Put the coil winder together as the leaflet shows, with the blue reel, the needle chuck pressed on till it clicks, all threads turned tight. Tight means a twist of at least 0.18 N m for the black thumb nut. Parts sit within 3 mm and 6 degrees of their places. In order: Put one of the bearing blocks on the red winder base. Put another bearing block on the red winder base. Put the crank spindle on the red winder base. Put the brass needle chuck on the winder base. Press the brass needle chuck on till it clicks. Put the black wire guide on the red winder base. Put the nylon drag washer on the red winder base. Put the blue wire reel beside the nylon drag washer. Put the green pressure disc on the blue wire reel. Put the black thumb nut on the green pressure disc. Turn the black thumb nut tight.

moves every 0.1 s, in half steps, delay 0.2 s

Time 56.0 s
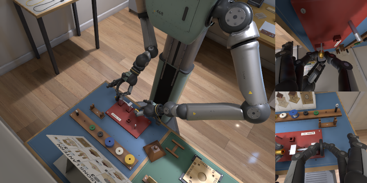C553 R495742421449567446425497567003t500489644i523578645m500510646r477586642e527677533 L523747397437569535434476428011t500515644i523418644m500487646r477418644e626654348

hold
L499498503i500502500r500502501
hold
hold
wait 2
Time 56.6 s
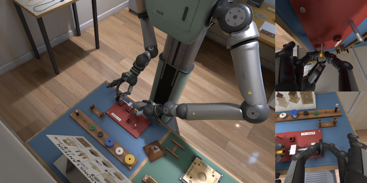C553 R495742421449567446425497567003t500489644i523578645m500510646r477586642e527677533 L523747397437569535434476428012t500516644i523423645m500487646r477423646e626654348

Rt500523488m500463475
L499498503
hold
L499500503
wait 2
L498498505
L497496506
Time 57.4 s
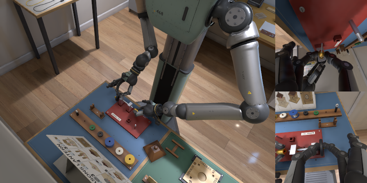C553 R495742421449567446425497567003t500489644i523578645m500510646r477586642e527677533 L523747397437569535434476428012t500516644i523423645m500487646r477423646e626654348

L493496508499498498500
L491496509501498497500
L491496509
L492498507
